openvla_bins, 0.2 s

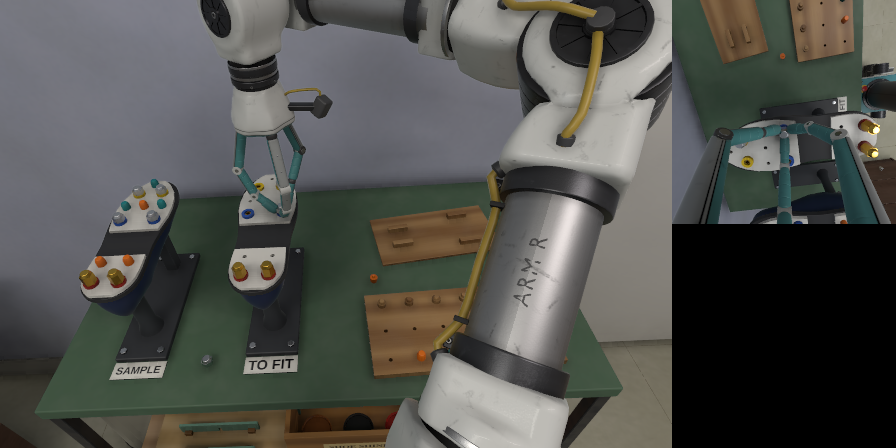R -87 -28 654, 6 74 67, -60 56 -56, 10, tips 0 -12 198, 10 6 199, -9 6 199. Base. Camera 590, -6 -74 -67

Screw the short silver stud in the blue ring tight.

128 128 128 133 190 184 30 128 128 128 127 129 128 128 128 128 128 128 128
